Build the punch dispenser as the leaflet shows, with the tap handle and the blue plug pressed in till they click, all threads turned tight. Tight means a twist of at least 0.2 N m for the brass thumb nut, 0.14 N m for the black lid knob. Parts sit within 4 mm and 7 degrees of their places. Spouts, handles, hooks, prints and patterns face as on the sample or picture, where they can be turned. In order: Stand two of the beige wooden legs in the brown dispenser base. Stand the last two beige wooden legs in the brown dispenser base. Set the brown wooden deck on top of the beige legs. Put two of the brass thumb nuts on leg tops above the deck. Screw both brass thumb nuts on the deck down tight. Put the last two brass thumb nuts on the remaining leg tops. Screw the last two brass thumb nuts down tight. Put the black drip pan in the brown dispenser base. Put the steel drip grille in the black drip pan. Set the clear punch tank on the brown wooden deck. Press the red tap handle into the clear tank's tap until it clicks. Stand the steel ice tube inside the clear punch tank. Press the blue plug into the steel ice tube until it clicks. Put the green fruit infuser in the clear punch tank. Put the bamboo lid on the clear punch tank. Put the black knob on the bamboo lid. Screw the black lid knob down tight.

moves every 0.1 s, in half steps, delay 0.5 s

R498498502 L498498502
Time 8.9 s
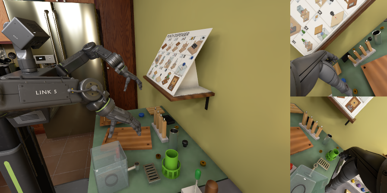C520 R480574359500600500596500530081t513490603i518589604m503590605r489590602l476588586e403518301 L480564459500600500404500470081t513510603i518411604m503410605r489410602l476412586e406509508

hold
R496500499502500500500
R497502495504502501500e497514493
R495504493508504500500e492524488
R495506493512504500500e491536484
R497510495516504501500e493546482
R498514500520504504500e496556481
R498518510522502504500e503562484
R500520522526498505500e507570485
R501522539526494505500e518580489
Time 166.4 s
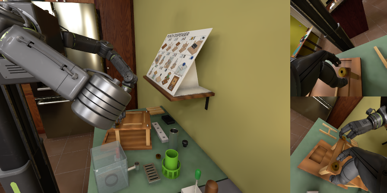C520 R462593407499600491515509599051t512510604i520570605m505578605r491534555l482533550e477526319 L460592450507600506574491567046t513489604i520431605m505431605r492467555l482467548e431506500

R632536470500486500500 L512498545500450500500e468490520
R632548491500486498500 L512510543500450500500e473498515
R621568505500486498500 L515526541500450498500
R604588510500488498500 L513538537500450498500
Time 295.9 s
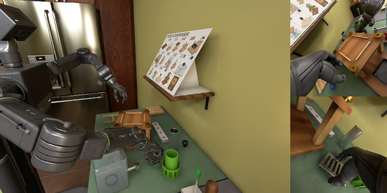C520 R508630387505600503588494546054t513506605i520573605m505572605r492534556l482533550e449552318 L459583456500600500403500522023t513478605i520443605m505443605r491466556l482468550e388517516

Rr500500497l501500498
Ri500498500m500497500l501500498
Rt500504500m500497499
Ri500498500r500501499
Rr500501499l500501499
R496496499
R491484496
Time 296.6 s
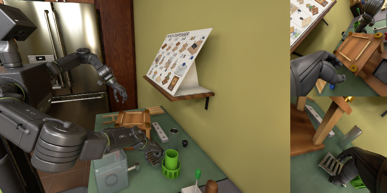C520 R508630387505600503588494546048t513508605i520569606m505569606r492534553l482533548e449552318 L459583456500600500403500522023t513479605i520443605m505443605r491466556l482468550e388517516

R481470494
R459462488
R442462483
R439468480
R446476484e480488466
R465484489e489490482
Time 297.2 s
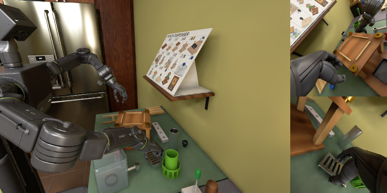C520 R507629387505600503588494546048t513508605i520569606m505568605r492534551l482534546e449552317 L459583456500600500403500522023t513479605i520443605m505443605r491466556l482468550e388517516

Re496490491
hold
R496498499500500500500
hold
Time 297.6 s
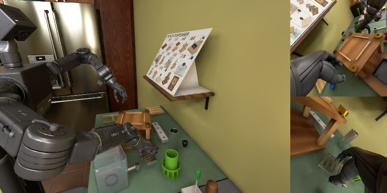C520 R500624384506600503589494546048t513508605i520569606m505568605r492534551l482534546e446550310 L459583456500600500403500522023t513479605i520443605m505443605r491466556l482468550e388517516

hold
hold
R498496502 L498496500
R498488502e502490502 L498488500e502488498
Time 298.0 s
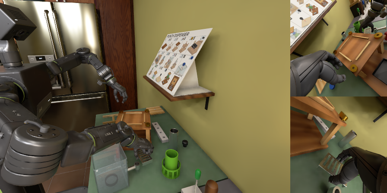C520 R496622383506600503588494546048t513508605i520569606m505568605r492534551l482534546e444548308 L459583456500600500403500522023t513479605i520443605m505443605r491466556l482468550e388517516

R498476502e502478502 L498476500e502476498
R498462500e502464502 L498462502e502462498
R498450500e502452502 L496450501e502452498
R498438500e502442500 L496438499e500444498
R498436500e500444500 L496436499e500444498
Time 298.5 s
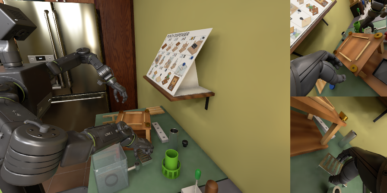C520 R496622383506600503589494546048t513508605i520569606m505568605r492534551l482534546e444548308 L459582456500600500403500522023t513479605i520443605m505443605r491466556l482468550e388517516

R498436500e500444500 L498438500e500444498
R498442500e502448502 L498444500e502448498
R498444500e502448502 L498446500e502448498
R498448500e502450502 L498450500e502450498
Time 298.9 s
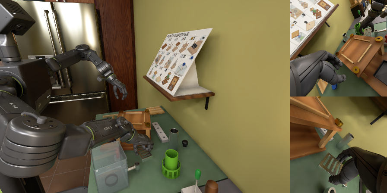C520 R496615383506600503589494546048t513508605i520569606m505568605r492534551l482534546e444543308 L459576456500600500403500522023t513479605i520443605m505443605r491466556l482468550e388512516

R498450500e502452502 L498450500e502452498
R498452500e502452502 L498452502e502454500
R498448500e502450502 L498448502e502450500
R498446502e502446502 L498446502e502448500
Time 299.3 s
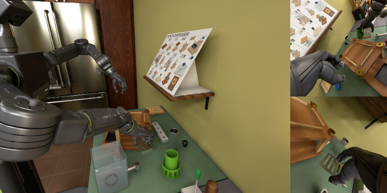C520 R496605383506600503588494546048t513508605i520569606m505568605r492534551l482534546e444533307 L459566456500600500403500522023t513479605i520443605m505443605r491466556l482468550e387502515

R496444501e502446502 L496444499e502446498
R496444501e502446502 L496446499e502448498
R498446500e502448502 L496446499e502448498
R498446500e502448502 L498446500e502448498
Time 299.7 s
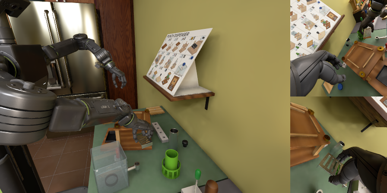C520 R496597383506600503588494546048t513508605i520569606m505568605r492534551l482534546e444525307 L459558456500600500403500522023t513479605i520443605m505443605r491466556l482468550e387494515

R498448500e502448502 L498448500e502450498
R498450500e502450502 L498450500e504452499
R498448500e502450502 L498450500e504450499
R498452500e501450504 L496452499e504450499
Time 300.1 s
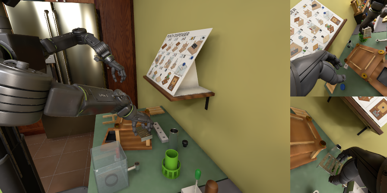C520 R496588383506600503588494546048t513508605i520569606m505568605r492534551l482534546e444516307 L459549456500600500403500522023t513479605i520443605m505443605r491466556l482468550e387485516

R498460500e503456505 L496462499e506456499
R496474501e503470505 L496474499e504470501
hold
hold
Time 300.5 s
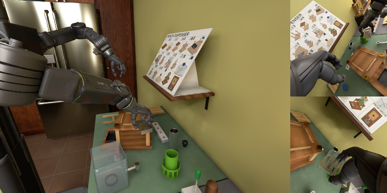C520 R496579383506600503589494546048t513508605i520569606m505568605r492534551l482534546e444508307 L459540456500600500403500522023t513478605i520443605m505443605r491466556l482468550e387476515

R498496500
hold
hold
hold
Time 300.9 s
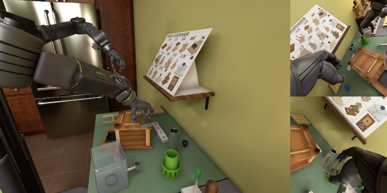C520 R496573383506600503588494546048t513508605i520569606m505568605r492534551l482534546e444500308 L459534456500600500403500522023t513479605i520443605m505443605r491466556l482468550e388469516

B496500500
B485501500
B471501500
B464502500
B468502500
L492496500 B482501500
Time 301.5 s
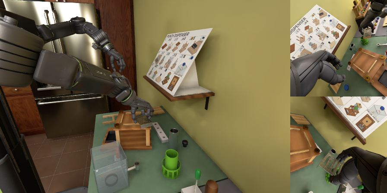C520 R496573383506600503588494546048t513508605i520569606m505568605r492534551l482534546e444500308 L459534456500600500403500522023t513478605i520443605m505443605r491466556l482468550e388468516

hold
hold
hold
hold
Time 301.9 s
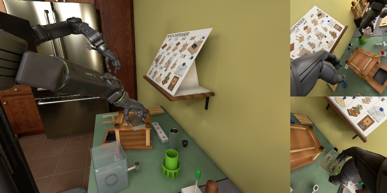C520 R486573381505600503588494546048t513508605i520569606m505568605r492534551l482534546e433499304 L450534453499600500403499522023t513478605i520443605m505443605r491466556l482468550e377468513

hold
hold
hold
hold
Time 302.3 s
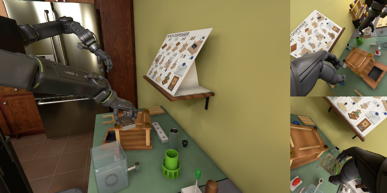C520 R480573379506600503589493546048t513508605i520569606m505568605r492534551l482534546e429500304 L444534452500600500403500522023t513478605i520443605m505443605r491466556l482468550e373468512

hold
hold
hold
hold
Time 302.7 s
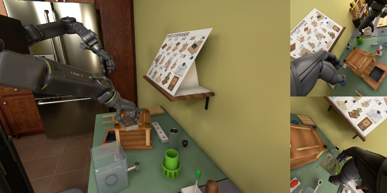C520 R481573379506600503588493546048t513508605i520569606m505568605r492534551l482534546e429499304 L444534452500600500403500522023t513478605i520443605m505443605r491466556l482468550e373468512

R472504499500498500500
R449516500500496502500
R418530503500492502500
R396538503500490502500
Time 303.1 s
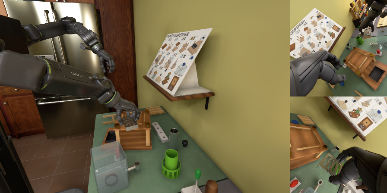C520 R482573380505600503589494546048t513508605i520569606m505568605r492534551l482534546e430500304 L445534453499600499403499522023t513478605i520443605m505443605r491466556l482468550e373468512

R379544503499490504500 L498500500
R371546502501490504500e479530484
R369546504501488504500
R369546504501488504500
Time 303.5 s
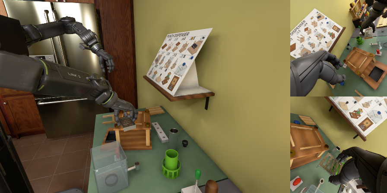C520 R478574379505600503588494547048t513508605i520569606m505568605r492534551l482534546e429500303 L445534452500600500403500522023t513478605i520443605m505443605r491466556l482468550e373468512

R371546504499488504500
R371548504499488504500
R372550508499490504500e488548510
R377552515501494506500
